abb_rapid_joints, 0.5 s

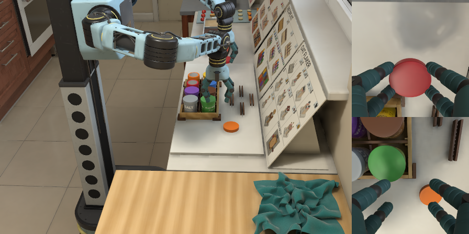R joints 91 41 -105 105 87 -76 64, 453 -144 875, 0 1 -100, 100 -1 0, 51, tips 18 -34 131, 19 33 131, -19 34 131, -19 -34 131. L joints 89 52 -107 100 -94 73 49, 479 237 851, 1 0 -100, 100 0 1, 41, tips 19 28 131, 19 -29 131, -19 -28 131, -19 28 131. Torso joints 685. Base. Camera 480 -1524 1673, -11 84 -54, 99 10 -5
T_ROB_R: MoveAbsJ [91.2,41.5,-104.9,104.6,87.5,-75.8,63.7], vmax, fine, tool0;
T_ROB_R: g_MoveTo 51.1;
T_ROB_R: Set_thumb [18.2,-34.1,131.1];
T_ROB_R: Set_index [18.6,33.2,130.7];
T_ROB_R: Set_middle [-18.6,33.6,130.6];
T_ROB_R: Set_ring [-18.6,-33.7,131.3];
T_ROB_L: MoveAbsJ [89.3,51.8,-106.7,99.7,-94.0,72.7,48.5], vmax, fine, tool0;
T_ROB_L: g_MoveTo 40.6;
T_ROB_L: Set_thumb [19.0,27.7,130.6];
T_ROB_L: Set_index [18.6,-29.0,130.9];
T_ROB_L: Set_middle [-18.6,-28.5,130.9];
T_ROB_L: Set_ring [-18.6,28.0,130.8];
Set_torso [685.1];
Set_base [0.0,0.0,0.0];

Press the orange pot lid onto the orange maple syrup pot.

T_ROB_R: MoveAbsJ [84.9,41.6,-105.9,89.4,86.1,-70.4,49.5], vmax, fine, tool0;
T_ROB_R: g_MoveTo 51.4;
T_ROB_R: Set_thumb [18.2,-34.0,131.1];
T_ROB_R: Set_index [18.6,33.1,130.8];
T_ROB_R: Set_middle [-18.6,33.9,130.6];
T_ROB_R: Set_ring [-18.6,-33.6,131.4];
T_ROB_L: MoveAbsJ [89.7,41.7,-104.4,114.9,-96.6,76.8,73.9], vmax, fine, tool0;
T_ROB_L: g_MoveTo 25.7;
T_ROB_L: Set_thumb [18.5,13.5,127.1];
T_ROB_L: Set_index [18.6,-7.4,124.5];
T_ROB_L: Set_middle [-18.6,-6.9,124.3];
T_ROB_L: Set_ring [-18.6,6.7,124.4];
Set_base [-0.1,0.1,0.0];
